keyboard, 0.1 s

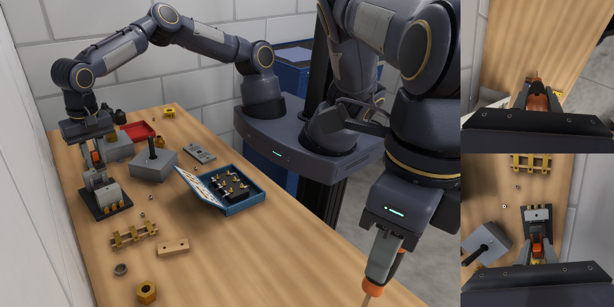R -345 445 673, 0 100 0, -77 0 -63, 24. L 171 281 232, 0 100 0, 67 0 74, 33. Base. Camera 1425, 0 53 85, 100 0 0

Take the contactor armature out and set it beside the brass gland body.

R> d7 r7 w13 x9 L> x32
